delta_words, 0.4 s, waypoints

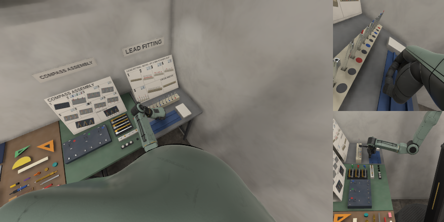R -51 835 497, 9 99 6, 92 -10 37, 0, tips 22 47 128, 25 63 131, 8 53 78, -13 50 70. Base. Head 14 56. Camera 1651, 0 83 56, 100 0 0

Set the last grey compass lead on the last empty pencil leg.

R right 1 down 7 away 1 tipaway 0t501503499i500497498m500500500r500500500 B500500500 E499500
